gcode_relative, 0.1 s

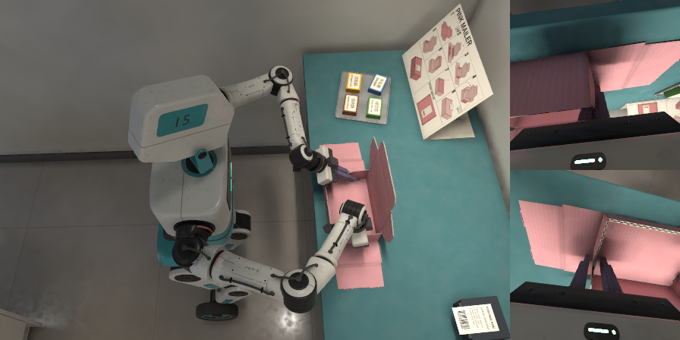R 562 -124 899, 24 1 -97, -6 100 0, 26. L 556 110 901, 73 2 -68, -3 100 0, 3. Base. Camera 275 -613 2329, -4 47 -88, 100 -1 -5

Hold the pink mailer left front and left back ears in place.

T1 G91 G1 X-2.2 Y0.0 Z13.0
T2 G91 G1 X0.0 Y0.0 Z0.0 A0.0 B0.0 C0.0 S4.5
